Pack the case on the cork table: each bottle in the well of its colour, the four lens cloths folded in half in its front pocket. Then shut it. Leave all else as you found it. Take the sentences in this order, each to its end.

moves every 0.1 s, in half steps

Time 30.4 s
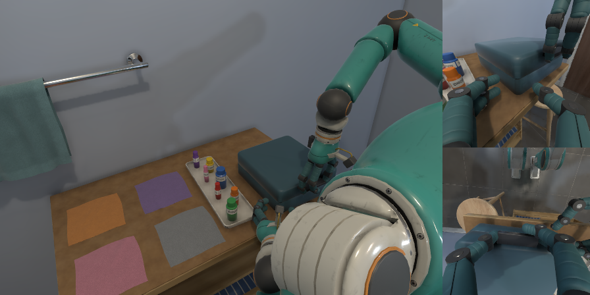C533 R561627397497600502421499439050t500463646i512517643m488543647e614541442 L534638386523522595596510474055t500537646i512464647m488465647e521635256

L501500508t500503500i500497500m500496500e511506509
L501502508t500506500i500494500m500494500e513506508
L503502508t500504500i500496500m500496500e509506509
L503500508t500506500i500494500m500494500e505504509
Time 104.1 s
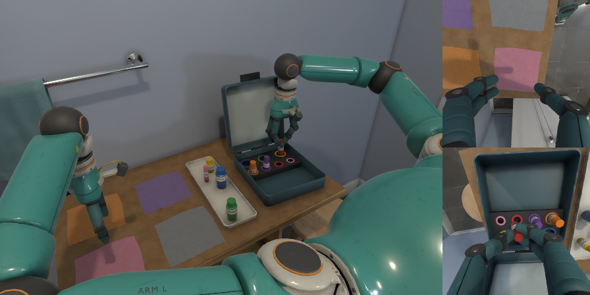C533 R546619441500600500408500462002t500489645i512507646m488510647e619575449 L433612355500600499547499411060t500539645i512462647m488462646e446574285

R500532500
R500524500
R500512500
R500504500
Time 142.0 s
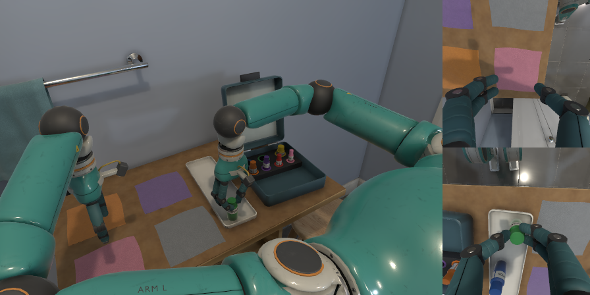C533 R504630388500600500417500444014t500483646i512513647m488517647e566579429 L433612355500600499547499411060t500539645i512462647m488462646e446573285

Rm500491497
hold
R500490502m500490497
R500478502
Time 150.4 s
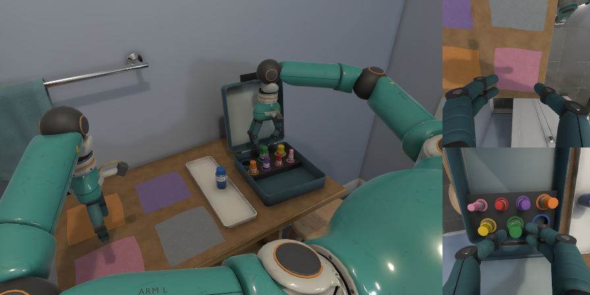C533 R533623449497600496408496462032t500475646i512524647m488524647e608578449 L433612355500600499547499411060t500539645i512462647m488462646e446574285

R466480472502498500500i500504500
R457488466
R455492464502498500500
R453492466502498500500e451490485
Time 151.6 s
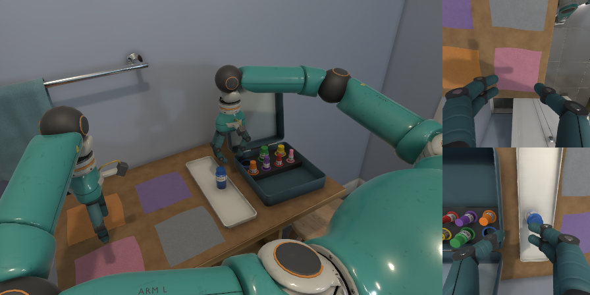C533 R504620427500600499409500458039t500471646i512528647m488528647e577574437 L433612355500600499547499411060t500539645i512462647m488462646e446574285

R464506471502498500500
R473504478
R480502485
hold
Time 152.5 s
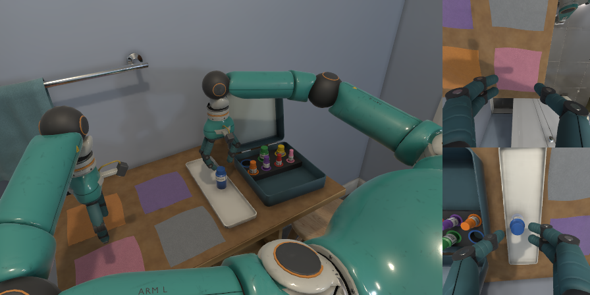C533 R497621422500600500410500457039t500471646i512528647m488528647e570575432 L433612355500600499547499411060t500539645i512462647m488462646e446574285

R500514500
R500518500500498502500
R500520500
R500520502
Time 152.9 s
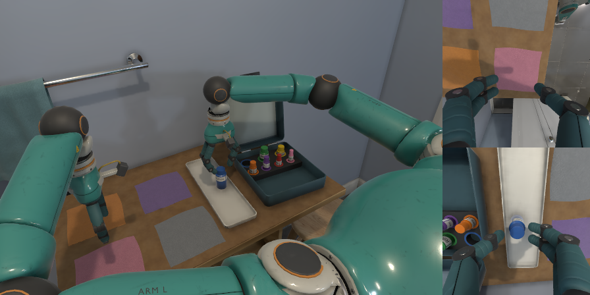C533 R497625422499600500410499456039t500471646i512528647m488528647e571577433 L433612355500600499547499411060t500539645i512462647m488462646e446574285

R498518502
R500516500
R500512498
R500508500
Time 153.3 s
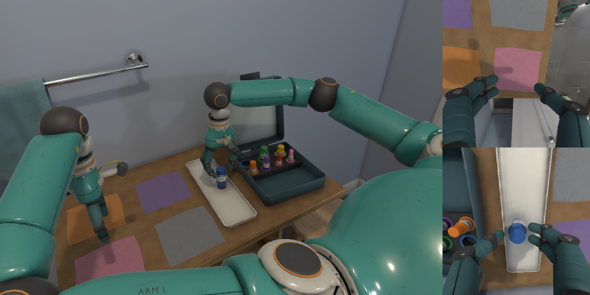C533 R497628422499600500410499456039t500471646i512528647m488528647e571579434 L433612355500600499547499411060t500539645i512462647m488462646e446574285

R500506500
hold
hold
hold
Rt500506500i500495500m500494500
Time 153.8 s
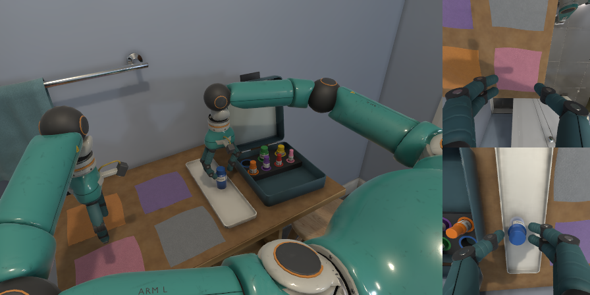C533 R497629422499600500410499456039t500472646i512528647m488528647e571579434 L433612355500600499547499411060t500539645i512462647m488462646e446574285

hold
Rt500506500i500495500m500494500
Rt500506500i500495500m500493500
Rt500506500i500495500m500494500
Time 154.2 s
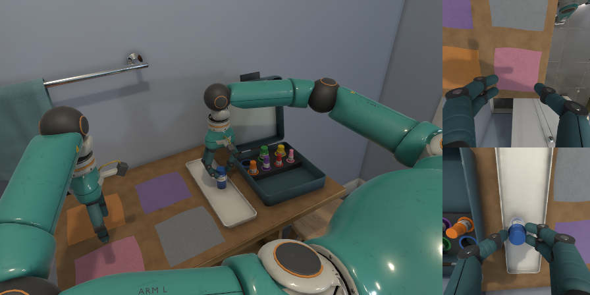C533 R497629422499600500410499456024t500480646i512521647m488520647e571579434 L433612355500600499547499411060t500539645i512462647m488462646e446574285

Rt500506500i500495500m500493500
Rt500501499i500495500m500498499
Ri500495500m500499499
Ri500495500
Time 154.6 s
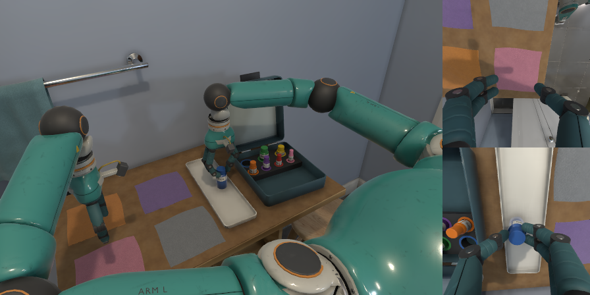C533 R497629422499600500410499456021t500480646i512516647m488519647e571579434 L433612355500600499547499411060t500539645i512462647m488462646e446574285

Rt500502499i500499499m500497499
Rt500507498i500497498m500494498
Rt500512496i500493497m500490497
Rt500515494i500490496m500488496
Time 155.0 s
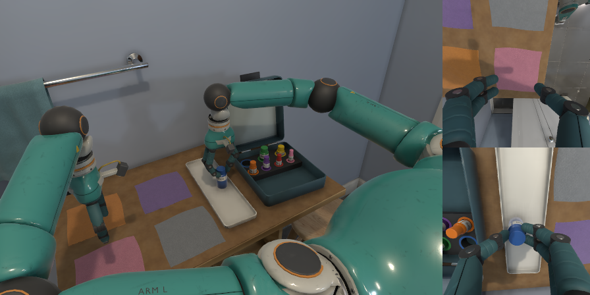C533 R497629422499600500410499456018t500482645i512516646m488518647e571579434 L433612355500600499547499411060t500539645i512462647m488462646e446574285

Rt500514495
hold
Rt500512496
hold
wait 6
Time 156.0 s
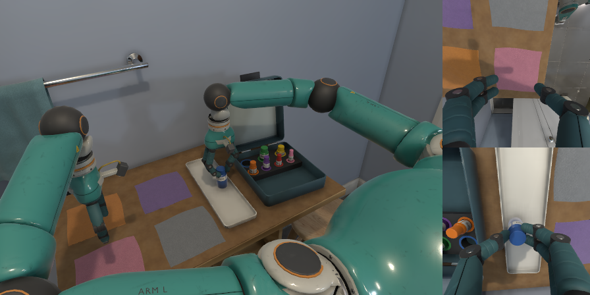C533 R497629422499600500410499456018t500482645i512516646m488518647e571579434 L433612355500600499547499411060t500539645i512462647m488462646e446574285

hold
R500488500e499488496
R500476500e499478494
R503462504
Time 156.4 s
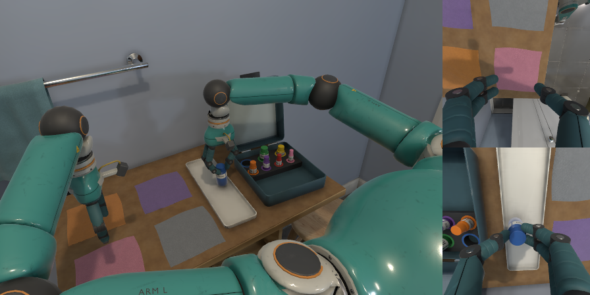C533 R497626422499600500410499456018t500482645i512516646m488518647e571577433 L433612355500600499547499411060t500539645i512462647m488462646e446574285

R507456507
R515454518
R524462527
R529470534
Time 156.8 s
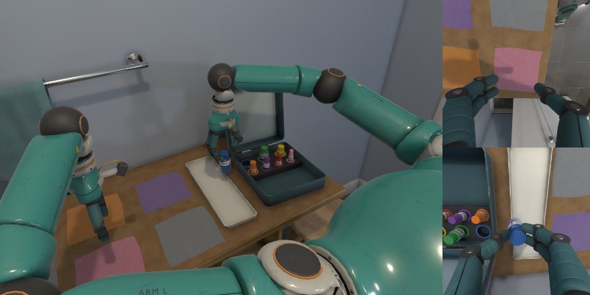C533 R501617426499600500410499456018t500482645i512516646m488518647e574573434 L433612355500600499547499411060t500539645i512462647m488462646e446575285

R533478538
R538488539
R540496541500502498500
R540500541
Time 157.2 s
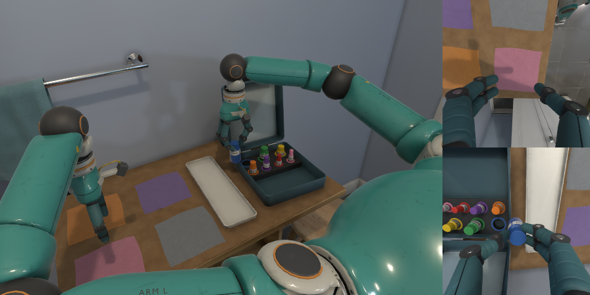C533 R510614435500600500410500457018t500482645i512516646m488518647e582572439 L433612355500600499547499411060t500539645i512462647m488462646e446575285

R540502541e541498521
R539506537
R537512533
R526524525
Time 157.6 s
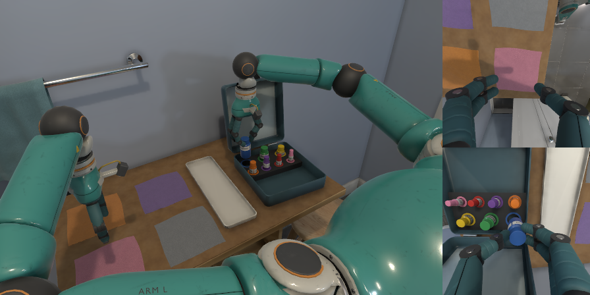C533 R518616443500600500410500457018t500482645i512516646m488518647e591573443 L433612355500600499547499411060t500539645i512462647m488462646e446574285

R514528514
R507528505
R502524500
R500512500
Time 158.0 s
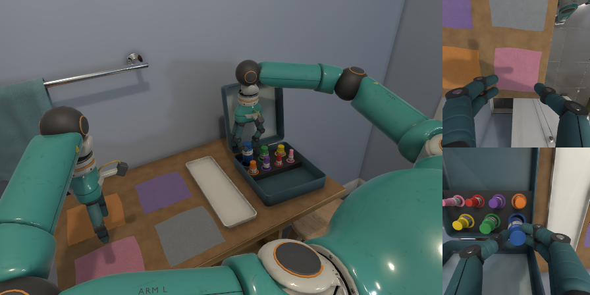C533 R519622444500600500410500457018t500482645i512516646m488518647e593576445 L433612355500600499547499411060t500539645i512462647m488462646e446574285

hold
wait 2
R500500500498500502500
R500502500495500505500
R500504500493500505500
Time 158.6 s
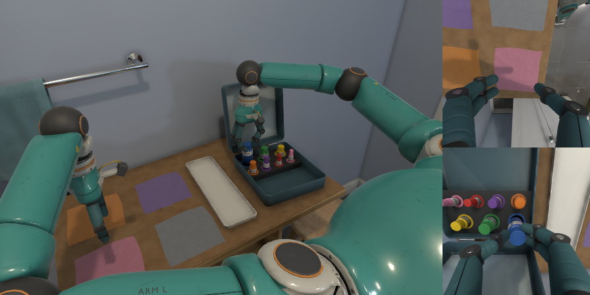C533 R519622444498600498410498457018t500482645i512516646m488518647e594577445 L433612355500600499547499411060t500539645i512462647m488462646e446574285

R500504502495500505500
R500502502496500503500
R500502500
R500504498
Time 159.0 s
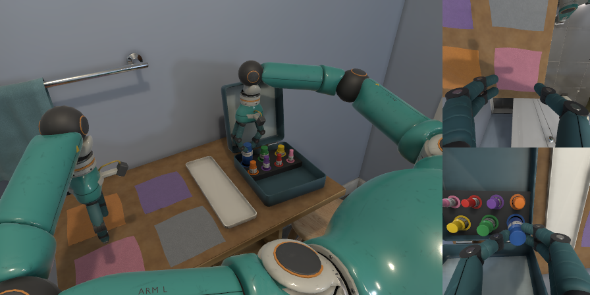C533 R519623444496600495410494457018t500482645i512516646m488518647e595578446 L433612355500600499547499411060t500539645i512462647m488462646e446574285

R500506500
R500506500
R500504500
R500506500
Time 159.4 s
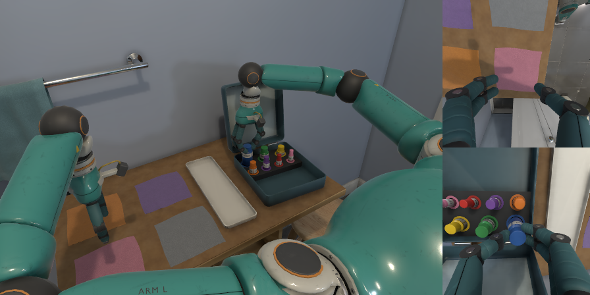C533 R519624444496600495410495457018t500482645i512516646m488518647e595578446 L433612355500600499547499411060t500539645i512462647m488462646e446574285

R500508500
R500508500
R500508500i500491497m500487495
R500510500
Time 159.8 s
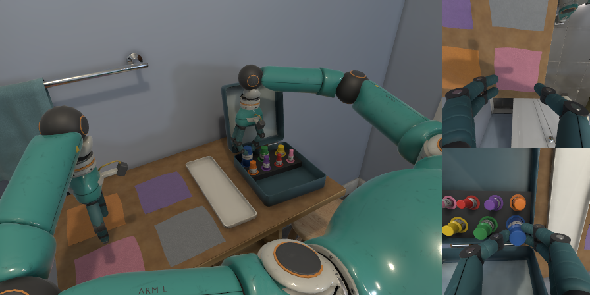C533 R519626444496600495410495457018t500482645i512516646m488518647e595579446 L433612355500600499547499411060t500539645i512462647m488462646e446574285

R500510500
R500510500
R500508500
R500508500
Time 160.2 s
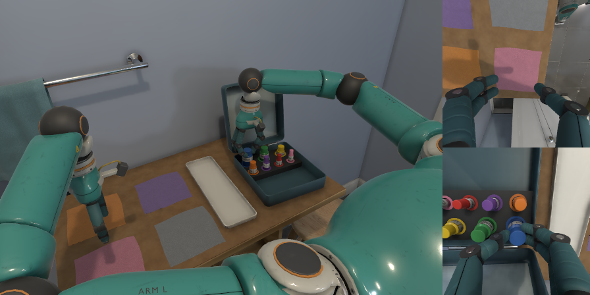C533 R519628444496600495410495457018t500482645i512516646m488518647e595581447 L433612355500600499547499411060t500539645i512462647m488462646e446574285

R500506500
R500506500
R500504500
R500504500e502494500
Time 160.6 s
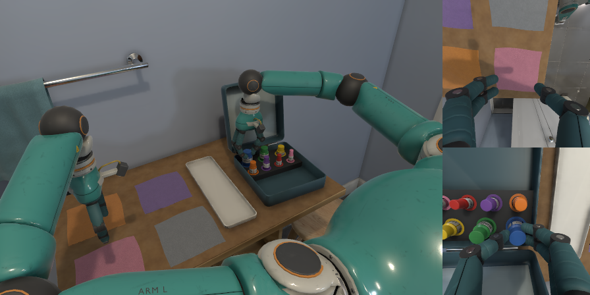C533 R519629444496600495410495457018t500482645i512515646m488518647e596581447 L433612355500600499547499411060t500539645i512462647m488462646e446574285

R500500500e500502500
Re498504500
hold
hold
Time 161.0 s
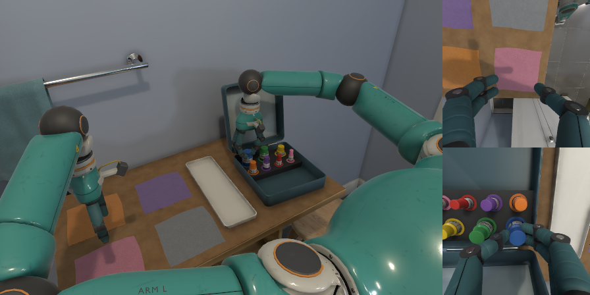C533 R519629444496600495410495457018t500482645i512515646m488518647e596581447 L433612355500600499547499412060t500539645i512462647m488462646e446574285

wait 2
Rt500507498i500495499m500493498
Rt500501500i500499500m500499500
Rt500499500i500501500m500501500
Rt500497500i500503500m500503500
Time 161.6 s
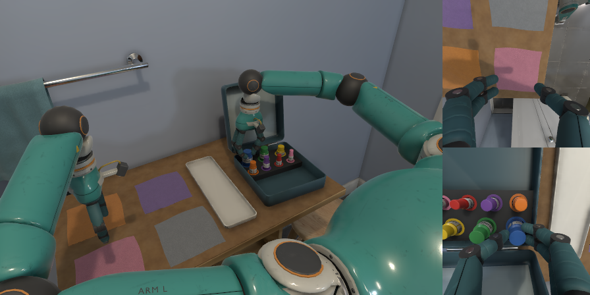C533 R519629444496600495410495457021t500480646i512517647m488520647e596581447 L433612355500600499547499411060t500539645i512462647m488462646e446574285

Rt500496500i500504500m500504500
Rt500495500i500506500m500504500
Rt500497500
Rm500501499
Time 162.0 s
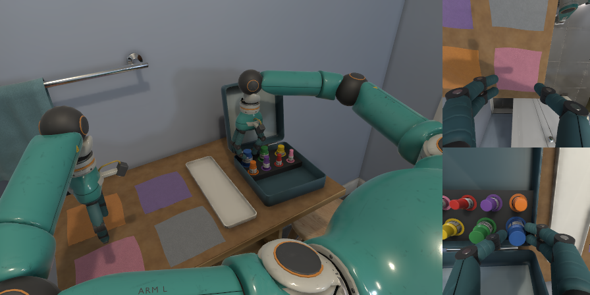C533 R519629444496600495410495457030t500476646i512522647m488524647e596581447 L433612355500600499547499411060t500539645i512462647m488462646e446574285

Ri500502500
hold
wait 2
R500486500 L506502503t500495500i500505500m500505500
R502470500 L513504506
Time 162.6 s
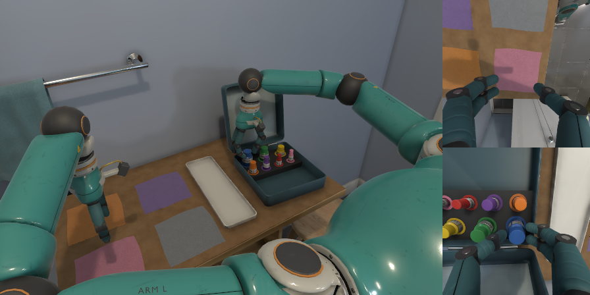C533 R519627444496600495410494457031t500476646i512523647m488523646e595581447 L434612355500600499547499411055t500537645i512464647m488464646e446574285

R508458499 L522508511t500495500i500505500m500505500
R516454498 L526510515t500495500i500505500m500505500
R534460497 L531510518i500503500m500503500
R550472495502502500500 L533512518t500498500i500502500m500502500
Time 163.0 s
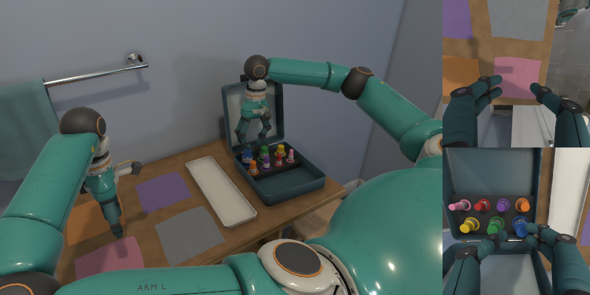C533 R525618443496600496410495457031t500476646i512523647m488523646e599577447 L440614358500600499547499411045t500531645i512469647m488469646e446574287

R562482495502502498500 L533512518t500496499i500504499m500503499
R568486495502502498500 L533510518t500500501i500501500m500501500
R570486492502502498500 L533510518t500501500
R570486492501502496500e565488503 L533512518
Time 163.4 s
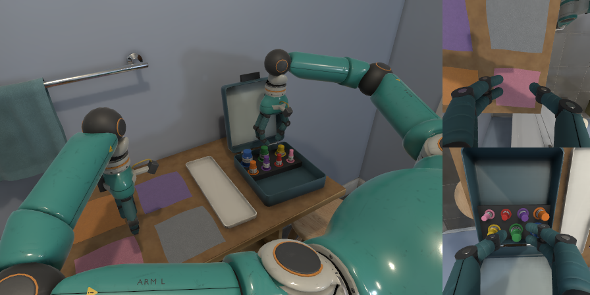C533 R540615442497600498409497459031t500476646i512523647m488523646e612575449 L447617362500600499547499412044t500531645i512470647m488470646e445575290

R570488494501502496500e564484499 L531512518502500500500
R568488493e560490498 L531510518
R570488492502502498500 L533510518
R570490494 L533510518
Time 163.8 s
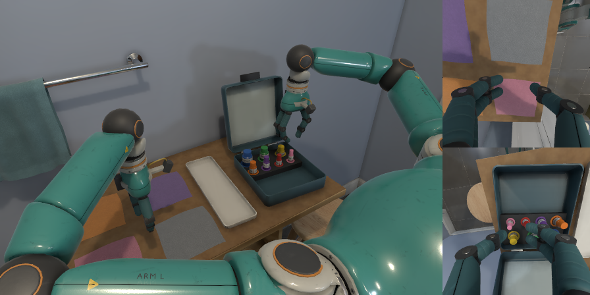C533 R555612440499600500408499460031t500476646i512523647m488523646e626573448 L454619366499600500547500412044t500532645i512470647m488470646e444576294

R570494494 L533512518
R570498494500500498500 L533512518
R570500494 L531512518
R570500492 L531512518
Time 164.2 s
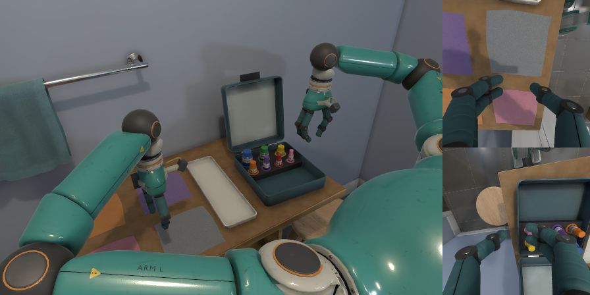C533 R571612439499600500408499460031t500476646i512523647m488523646e641572445 L461622370499600500547500412044t500532645i512470647m488470646e443577299

R570500494 L531512518
R570500494 L530514516502500498500e499500520
R570500494 L528516516e500496518
R570500492 L526518515e499504520
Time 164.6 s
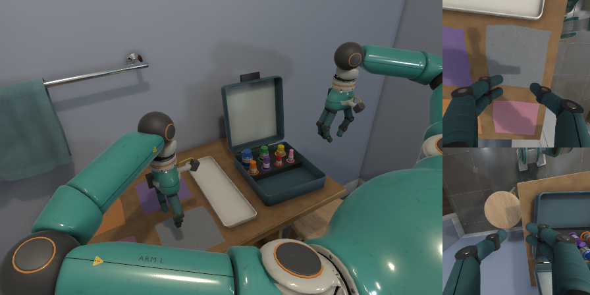C533 R586612437499600500408499460031t500476646i512523647m488523646e657572438 L468625374500600500547500412044t500532645i512470647m488470646e443577304

R570500494 L524524515e497512523
R568498495 L522526513e499506520
R564500493 L518526512e498508516
R556500494 L514522510e498510514
